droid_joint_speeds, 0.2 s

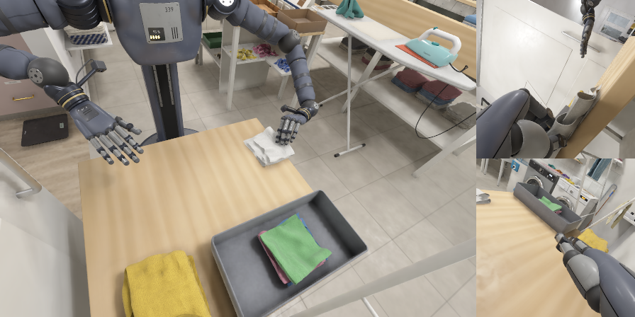R joints 59 82 -71 136 54 -39 46, 440 -217 904, 12 24 -96, 91 37 21, 29, tips 56 104 74, 26 144 97, 4 151 105, -17 145 97, -40 123 85. L joints 32 65 -60 76 3 61 36, 521 293 817, 53 -65 -54, 0 64 -77, 0, tips 15 -39 125, 22 -53 127, 1 -51 126, -13 -47 121, -27 -49 109. Torso joints 628. Base. Camera 927 -160 1389, -52 36 -77, 44 89 12

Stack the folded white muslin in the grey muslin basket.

[0.00, 0.00, 0.00, 0.00, 0.00, 0.00, 0.00, 0.70, 0.000, 0.000, 0.000, 0.000, 0.000, 0.000, 0.000, 0.000, 0.000, 0.000, 0.000, 0.000, 0.000, 0.000, 0.000, 0.04, 0.06, -0.02, 0.09, -0.05, -0.09, 0.04, 0.99, 0.000, 0.000, 0.000, 0.000, 0.000, 0.000, 0.000, 0.000, 0.000, 0.000, 0.000, 0.000, 0.000, 0.000, 0.000, 0.001, 0.000, 0.000, 0.00]
